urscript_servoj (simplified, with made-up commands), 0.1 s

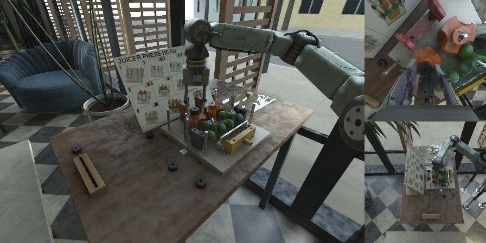R joints 47 99 -77 110 -76 99 -72, 672 72 114, 0 1 -100, -68 -73 0, 39. Torso joints 611. Base. Camera 273 478 422, 64 -55 -54, -66 -75 -1
servoj([0.8234, 1.7331, -1.3412, 1.9206, -1.3329, 1.7225, -1.2542])
rq_move(171)
set_torso([0.611])
set_base([0.000, 0.000, 0.0000])

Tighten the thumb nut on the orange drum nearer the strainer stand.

servoj([0.8272, 1.7333, -1.3421, 1.9233, -1.3343, 1.7158, -1.7181])
